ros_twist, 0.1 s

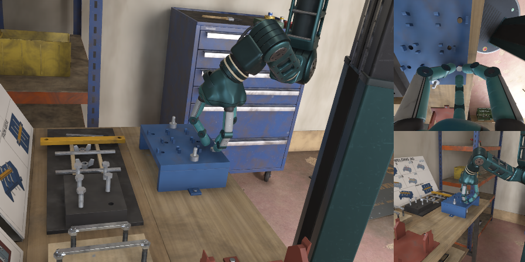R 234 205 83, 0 0 -100, -100 5 0, 17, tips 0 -17 151, 13 8 150, -16 9 151. Base. Camera 213 987 442, 7 -91 -40, -98 -14 13

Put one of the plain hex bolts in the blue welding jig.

twist: {linear: {x: -0.002, y: -0.002, z: 0.017}, angular: {x: 0.00, y: 0.00, z: 0.00}}
gripper: {position: 0.022}
thumb: {thumb_x: 0.000, thumb_y: 0.000, thumb_z: 0.000}
index: {index_x: 0.008, index_y: 0.011, index_z: -0.003}
middle: {middle_x: 0.000, middle_y: 0.000, middle_z: 0.000}
cmd_vel: {linear: {x: 0.000, y: 0.000}, angular: {z: 0.00}}
